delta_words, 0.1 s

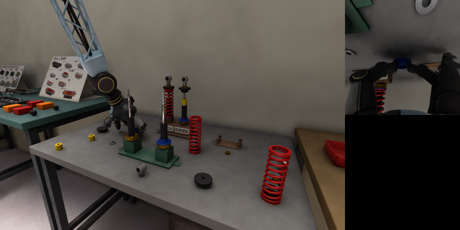R -168 306 763, 30 84 45, -78 -6 62, 22, tips 0 -24 158, 30 108 171, 0 21 160, -30 99 174. Camera 343, 0 30 95, 100 0 0

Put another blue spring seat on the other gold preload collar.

R right 1 up 43 near 4 ccw 2 close 14t500505498i500501499m500493497r500496502
